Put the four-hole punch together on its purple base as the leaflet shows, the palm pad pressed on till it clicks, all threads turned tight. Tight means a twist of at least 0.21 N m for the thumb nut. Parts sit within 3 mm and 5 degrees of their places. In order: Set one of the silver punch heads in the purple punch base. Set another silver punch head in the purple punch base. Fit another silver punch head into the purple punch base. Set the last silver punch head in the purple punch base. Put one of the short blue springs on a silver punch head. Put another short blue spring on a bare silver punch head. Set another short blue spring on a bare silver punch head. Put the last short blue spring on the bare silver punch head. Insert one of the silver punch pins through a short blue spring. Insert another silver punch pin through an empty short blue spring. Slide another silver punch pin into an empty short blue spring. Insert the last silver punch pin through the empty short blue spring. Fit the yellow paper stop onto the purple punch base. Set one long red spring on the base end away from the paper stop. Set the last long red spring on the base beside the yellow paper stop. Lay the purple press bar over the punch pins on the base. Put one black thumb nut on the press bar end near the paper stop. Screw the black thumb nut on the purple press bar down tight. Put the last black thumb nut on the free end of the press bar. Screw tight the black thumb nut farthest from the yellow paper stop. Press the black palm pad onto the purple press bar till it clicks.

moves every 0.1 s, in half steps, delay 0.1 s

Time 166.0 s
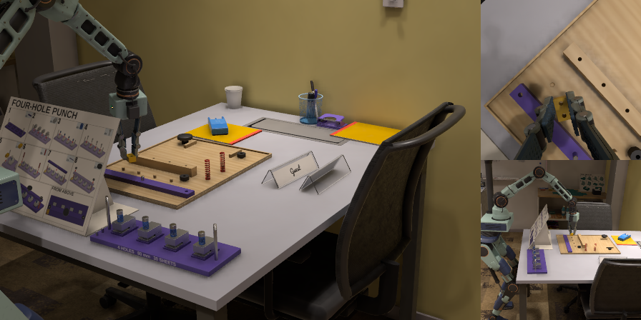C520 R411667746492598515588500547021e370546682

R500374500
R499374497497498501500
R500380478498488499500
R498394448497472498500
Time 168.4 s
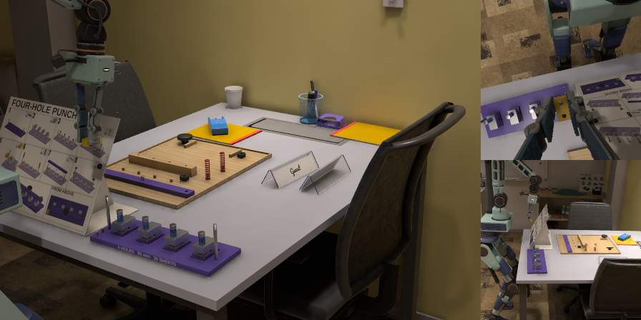C520 R406625635489598485416499554021e347509614

R500630500
R502628501501500498500
R500622500
R500612500
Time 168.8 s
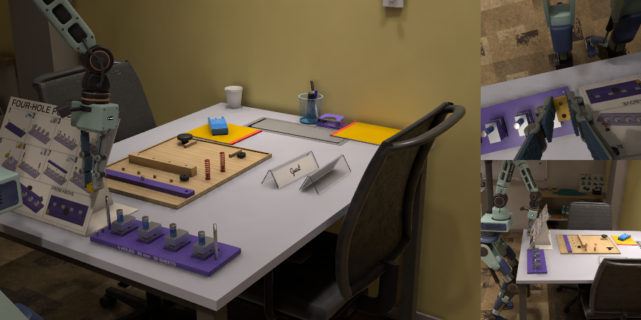C520 R406653635489598485416499554021e363514635

R500586500
R498558499
R500530500
R500512500
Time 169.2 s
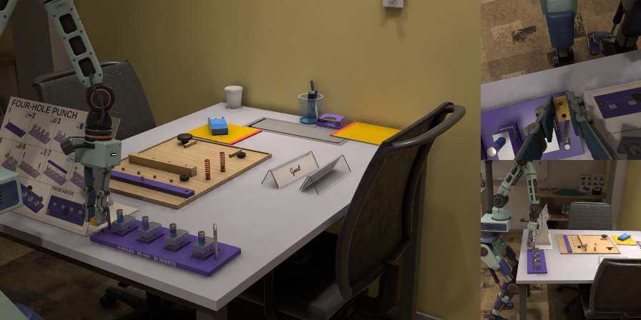C520 R406672635490598485416500554021e379523647

hold
hold
hold
R499500502498500503500
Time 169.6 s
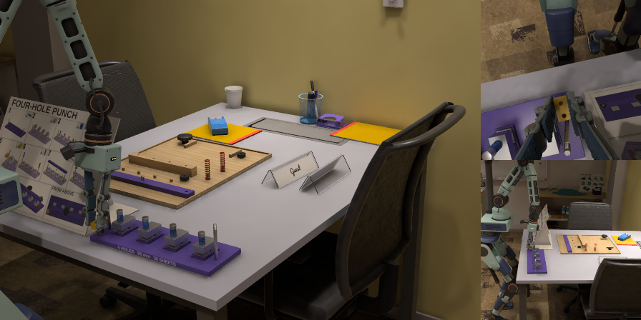C520 R406674635490598485416500554021e380524647

R499504502494500506500
R501508503492500504500
R502510501
R500510500497500501500
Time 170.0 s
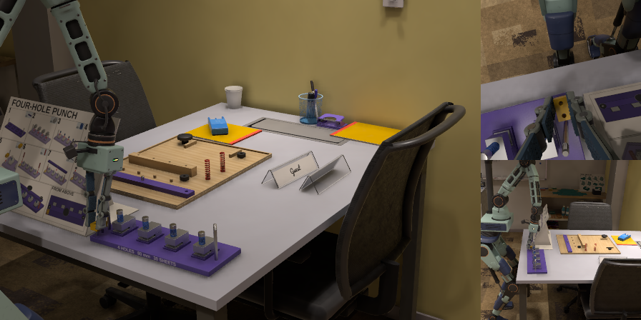C520 R406675635487597481416499554021e381526650

R500512500
R498512499
R498512499
R498508499
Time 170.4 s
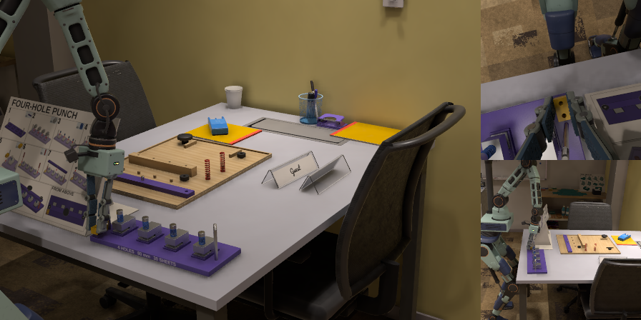C520 R407677635487597481416500554021e383528652

hold
hold
R498502499500500500510
hold
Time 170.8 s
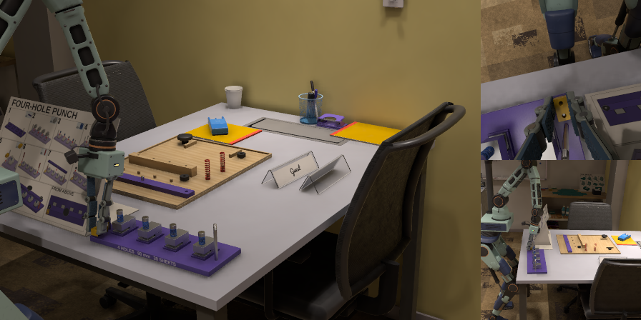C520 R406678635487597481416500554022e384528653

hold
hold
R503496499
R503474499
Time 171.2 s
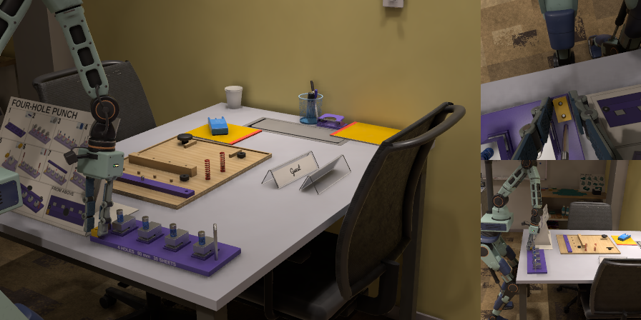C520 R406678635487597481416500554031e384528653

R502448501e455468485
R499416502
R499390502
R498374499
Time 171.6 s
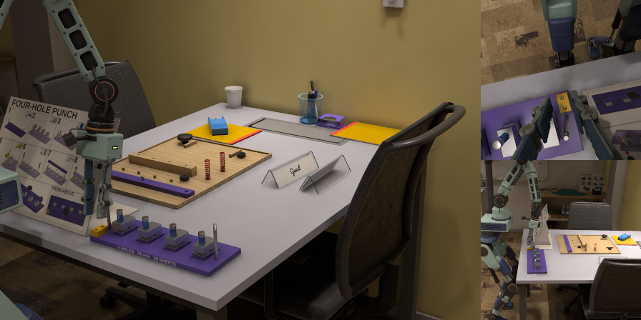C520 R407664635488597481416500554031e374522648

R501370498
R501368498
R500370500
R500368500
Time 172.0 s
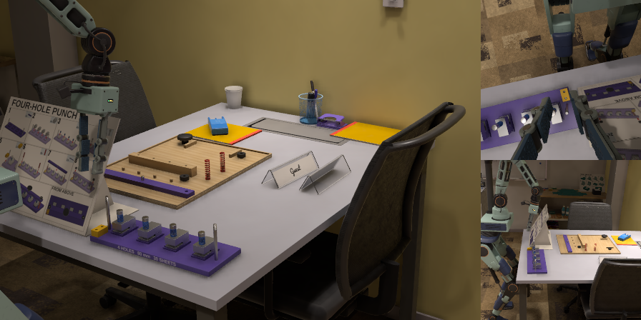C520 R406636635488598482416500554031e355511627

R504372505
R522390532500502500500
R543418562501504498500
R559466589501506498500
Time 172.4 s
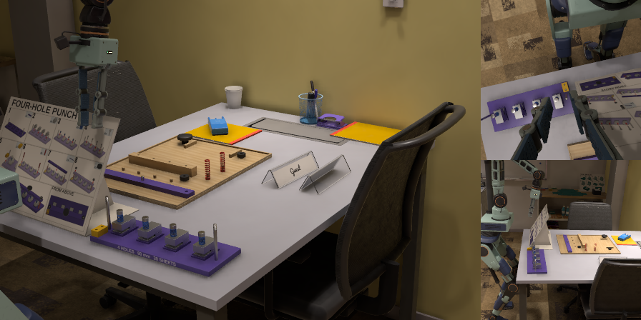C520 R410611639489598483416500555031e346509612

R569506603504506498500
R574530609505506496500
R574538606506506494500
R572540608507506493500
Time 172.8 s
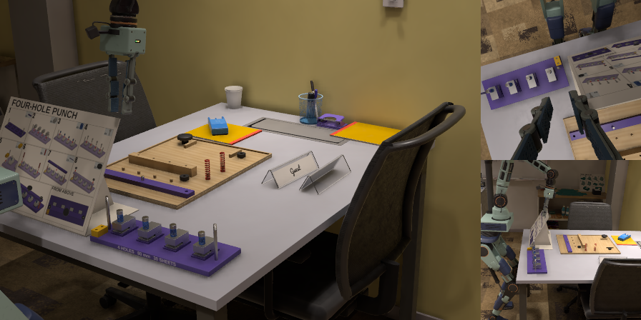C520 R424612661490598485419500559031e356511631

R571540607507506493500
R571540607509506494500
R572540605509506494500e555558580
R572542605509506494500
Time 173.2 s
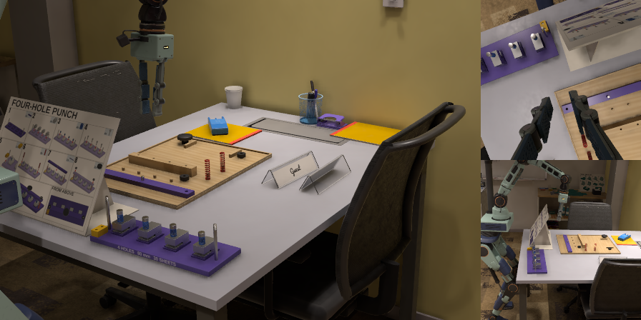C520 R440620684493599490422501562031e369521651

R572542608507506493500
R572542605507506493500
R574544606509506494500
R572552605509506494500
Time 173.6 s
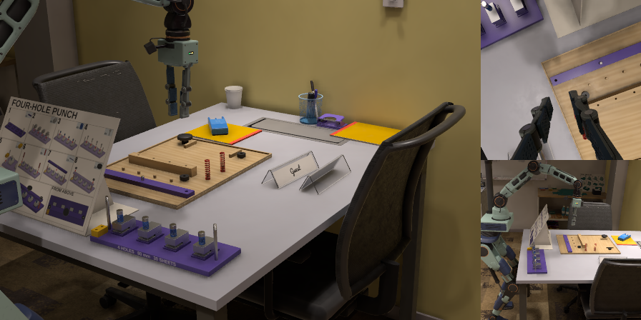C520 R455628707496600494425501566031e382537666

R566564596508506496500
R552586580508504496500
R541606558508504496500
R524612533
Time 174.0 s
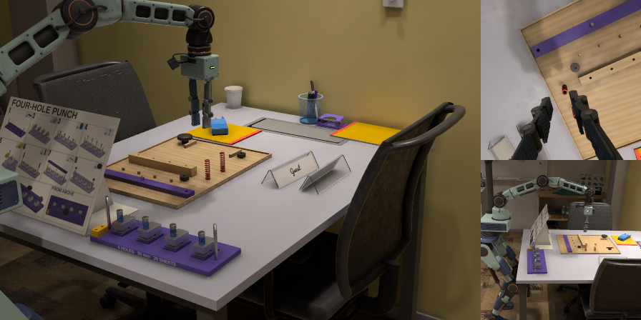C520 R468643725498600497427501569031e397561676

R508606513
R502580504
R500550500
R500520500
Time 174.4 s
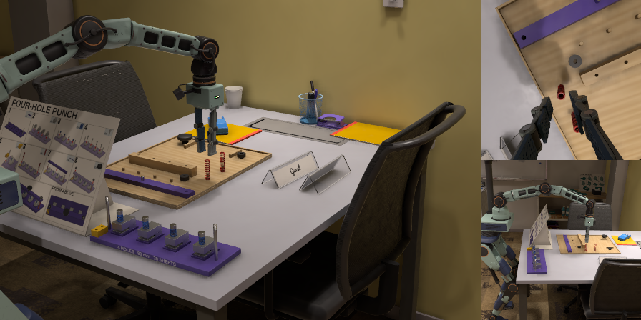C520 R470663728499600499428500569031e401574678

R500506500
hold
hold
R500512500500500500497
R500524500
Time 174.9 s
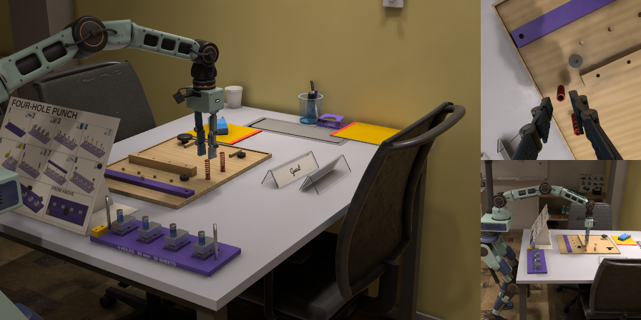C520 R470664728500600499428500569031e401574679

R500534500
R500532500
R500524500
R500514500
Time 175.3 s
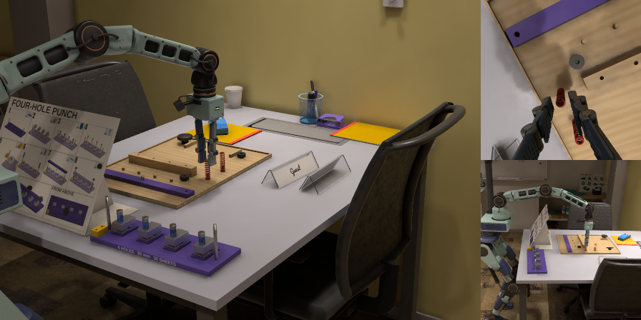C520 R470671728499600499428500569028e401577679

R500506500
hold
hold
hold
R500500500500500500480
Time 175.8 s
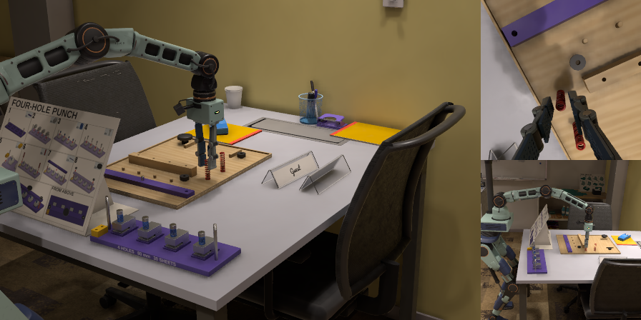C520 R470672728500600499428500569028e402578679

hold
hold
hold
hold
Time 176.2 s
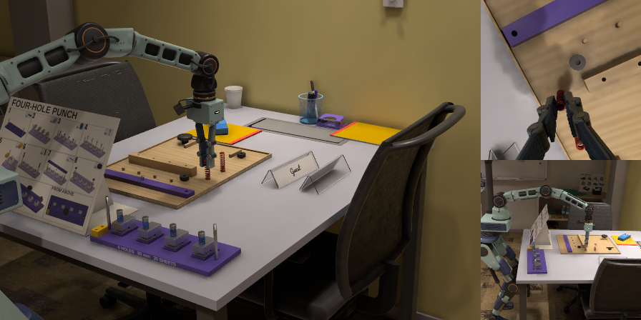C520 R470672728500600499428500569015e402578679

hold
R500486500
R500464500
R502440487e488460497
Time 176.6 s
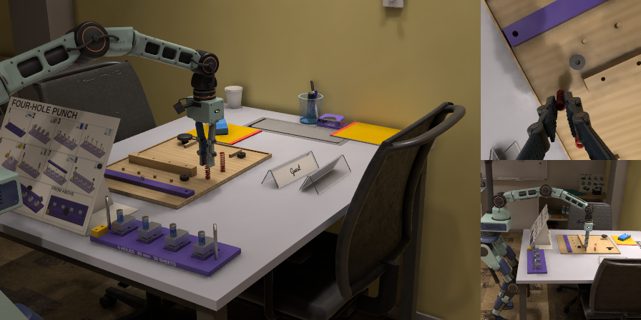C520 R470670728500600499428500569014e401578679

R502422461e482432488
R504426428
R508448397
R510472380499498502500
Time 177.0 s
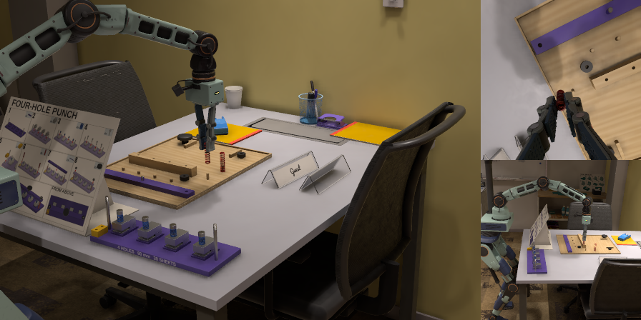C520 R470655717500600500428500569014e398563676

R510482372
R508484371
R509484374
R509484374
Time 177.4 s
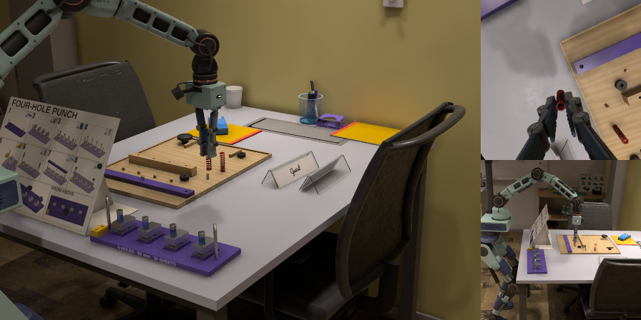C520 R472652689500600500427499568014e397548665

R509486374
R509486374
R510486372e505474453
R508484371e506478454
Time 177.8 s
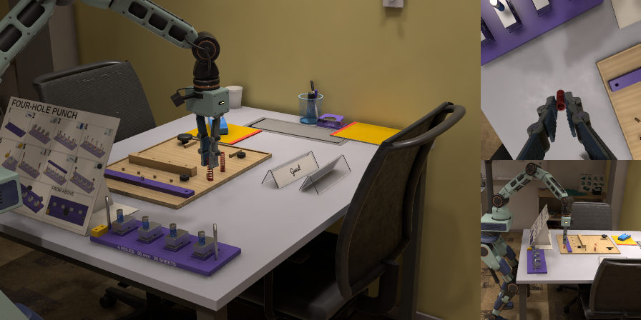C520 R474648662500600500427499568014e398539653

R509484374e509482451
R509486374
R509486374
R510486372500498500500
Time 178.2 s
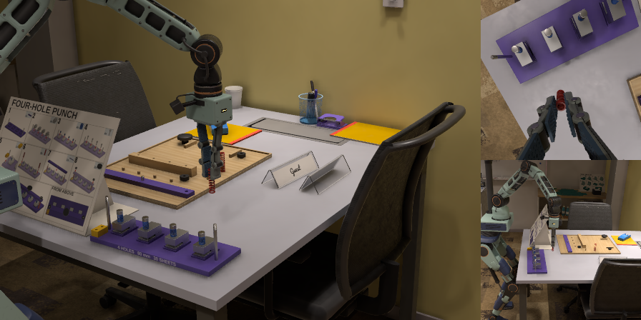C520 R476645634499600500427499569014e399534642

R510484372
R507492380
R506502393497500501500
R505514424
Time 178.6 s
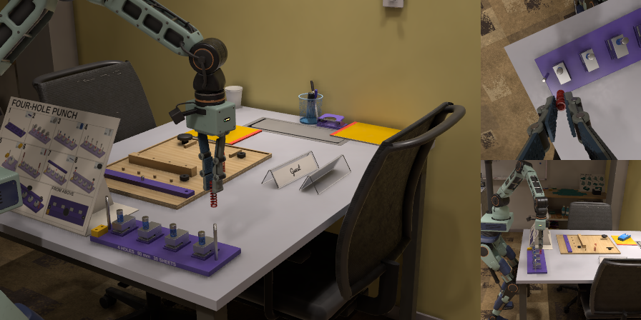C520 R478643608499600501427499568014e403533629

R504524469
R501524496
R500514500
hold
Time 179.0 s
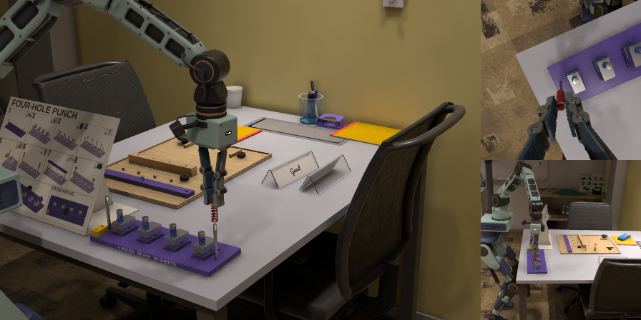C520 R479647601499600500426499568014e406536625

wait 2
R500500500
R502504501502500501500
R502508501
R502510501501500503500
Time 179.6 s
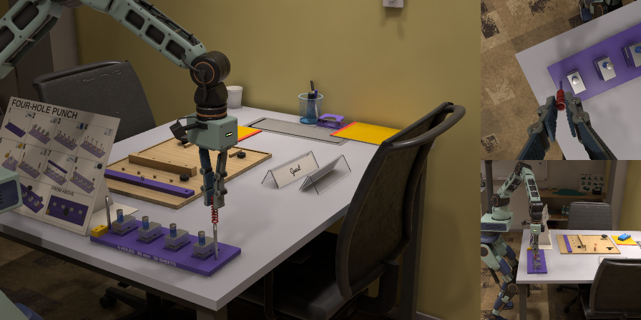C520 R479648601499600500427499568014e407536625

R501510503498500503500
R501512503496500502500
R501512503496500502500
R502510501496500502500
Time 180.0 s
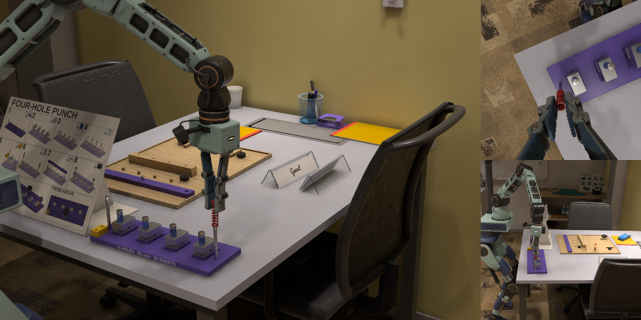C520 R479650601497600499427498568014e408538626

R502510501
R500512500
R500510500
hold
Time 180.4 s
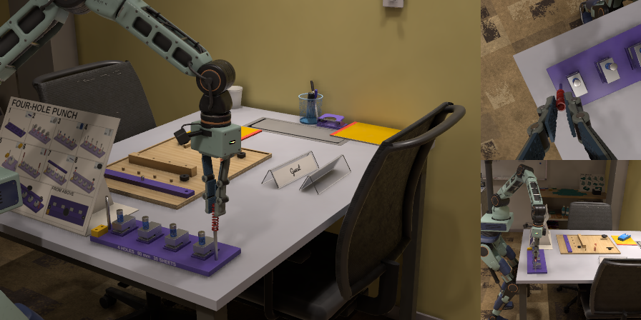C520 R479653601496600497427499568014e409540627

hold
hold
R498514499503500499500
R498530496505500496500
R498548496505500496500e512514496
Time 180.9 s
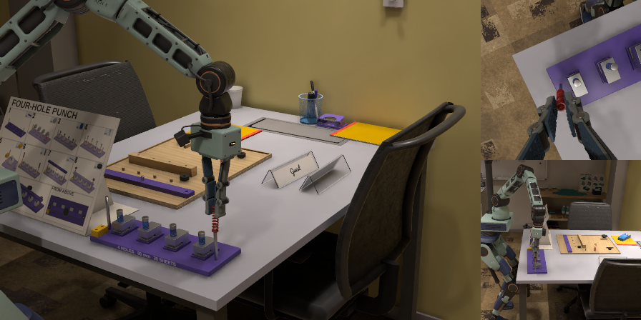C520 R479654601496600498427498568014e410540626

R498556499
R499556502
R500548500
R500534500
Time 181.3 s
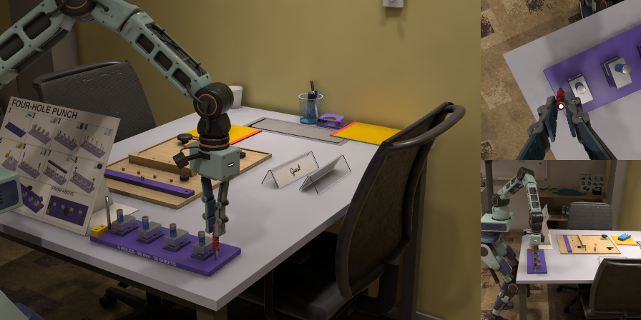C520 R479665601497600500427498568014e414545626

R500520500501500498500
R500508500
hold
hold
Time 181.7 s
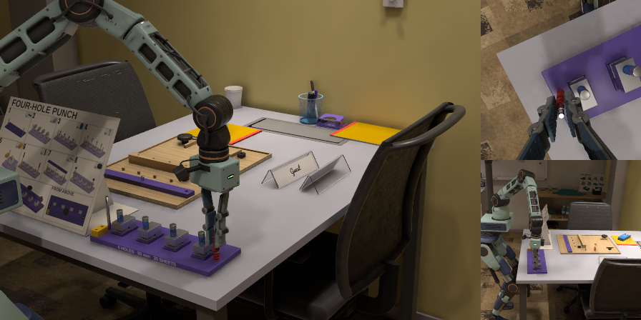C520 R479671601498600501426498568014e415547625

R500500500500500500511
hold
hold
hold
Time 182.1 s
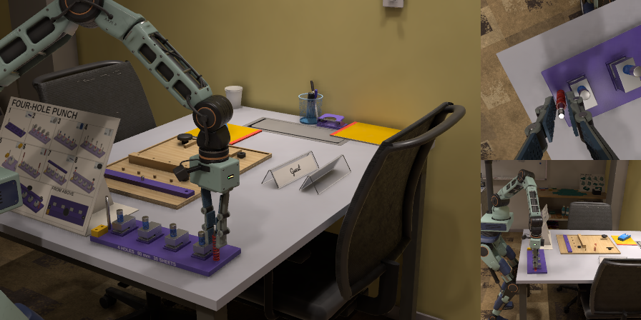C520 R479671601498600501426498568024e415547625

R500496500
R500474500
R500446500
R499412502
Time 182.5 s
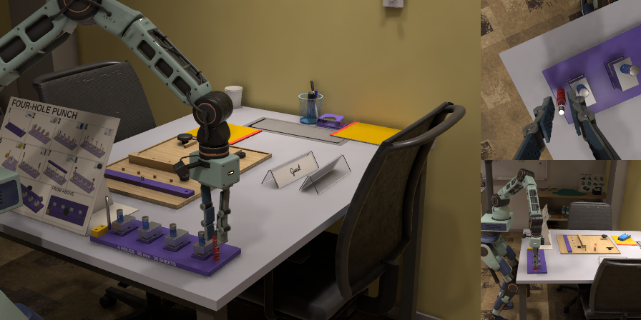C520 R479667601498600501426498568025e415546625

R499396509500504500500
R500418550504526501500
R501458599508550503500
R504490628509562504500
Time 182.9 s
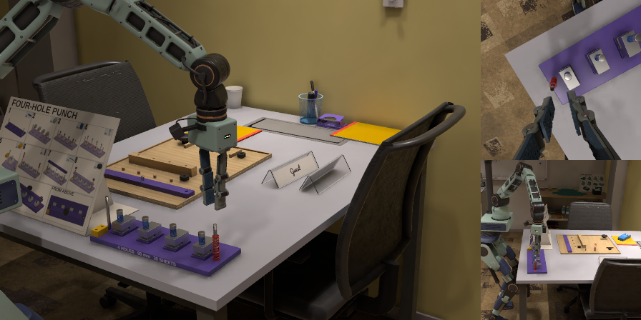C520 R479649608499600503436497577025e407537627

R502504635511566505500e490510563
R500512634513566506500e490514563
R501512633513566506500
R502512635513568506500
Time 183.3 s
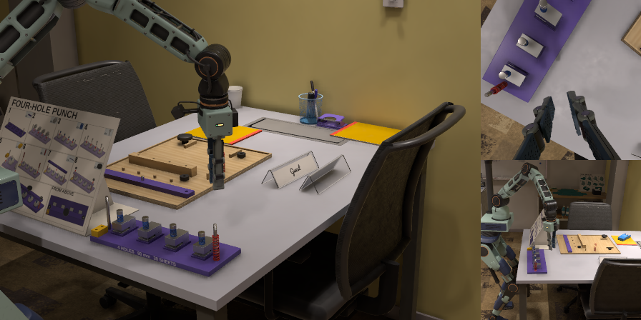C520 R479649637499599511480489597025e404538640

R502512635513568509500
R501512633512566510500
R502512635514566512500
R500512634514566512500
